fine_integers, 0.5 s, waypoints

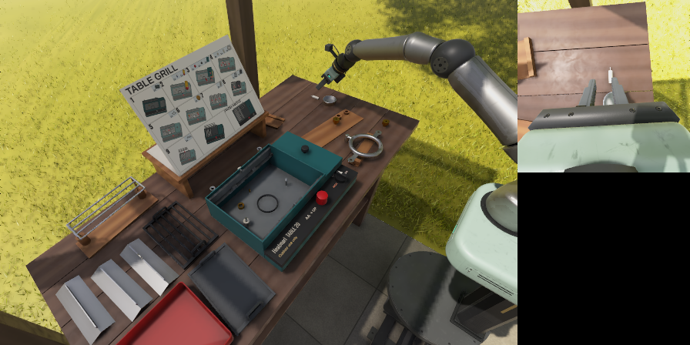R 826 -207 92, 57 2 -82, 4 -100 0, 28. Base. Camera 259 778 775, 48 -46 -75, -74 -66 -7
82565,-20671,9218,-29858,-577,-9299,2834,0,0,0

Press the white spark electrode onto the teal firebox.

85101,-22266,4000,-29845,-523,-9416,2834,3,-8,0
